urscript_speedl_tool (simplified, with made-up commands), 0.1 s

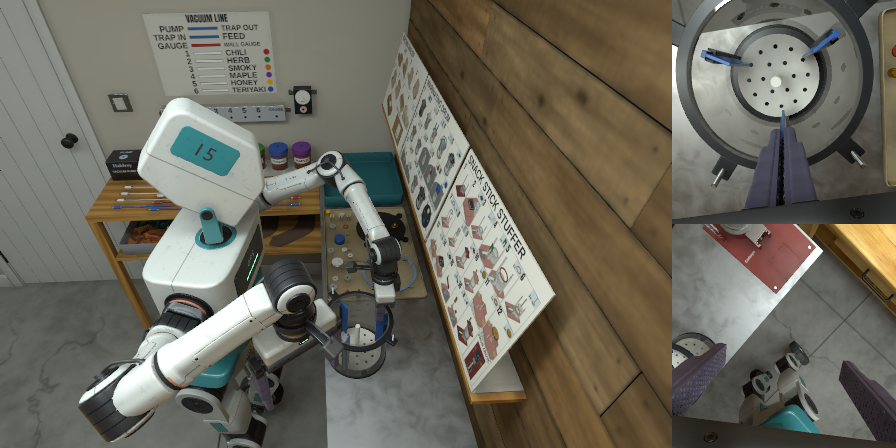R -67 702 378, 0 100 0, -81 0 -58, 128. L 116 966 712, 0 100 0, -4 0 100, 3. Base. Camera 1997, 0 66 75, 100 1 0

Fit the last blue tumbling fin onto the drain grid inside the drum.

right: speedl(in_tool([0.000, 0.000, 0.000, 0.00, 0.00, 0.00]), a=5)
right: rq_move(0)
left: speedl(in_tool([-0.002, -0.001, 0.065, 0.00, 0.00, 0.00]), a=5)
left: rq_move(255)
set_base([0.000, 0.000, 0.00])
